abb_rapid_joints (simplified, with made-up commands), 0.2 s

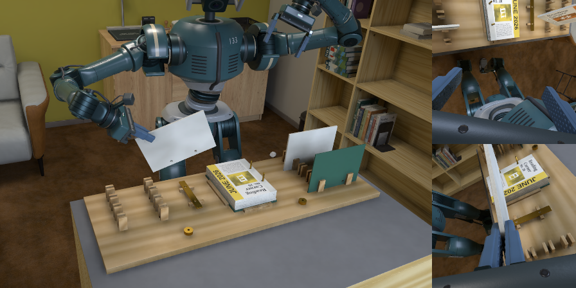R joints 57 67 -47 85 -49 93 114, 441 -301 1065, -11 81 -58, 98 0 -18, 5. L joints 117 60 -64 120 -48 97 -115, 293 166 1268, 11 -41 -90, -21 -90 38, 110. Torso joints 422. Base. Camera 1456 -485 1609, -82 31 -48, 32 94 6
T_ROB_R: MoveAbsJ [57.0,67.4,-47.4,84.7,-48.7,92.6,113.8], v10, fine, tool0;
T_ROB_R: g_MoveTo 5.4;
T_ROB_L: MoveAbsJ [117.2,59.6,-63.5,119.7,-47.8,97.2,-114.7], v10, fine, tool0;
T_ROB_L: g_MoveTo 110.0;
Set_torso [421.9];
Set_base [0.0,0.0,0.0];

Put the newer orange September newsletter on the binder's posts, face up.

T_ROB_R: MoveAbsJ [54.3,67.9,-47.3,86.9,-43.0,88.5,119.7], v150, fine, tool0;
T_ROB_R: g_MoveTo 0.4;
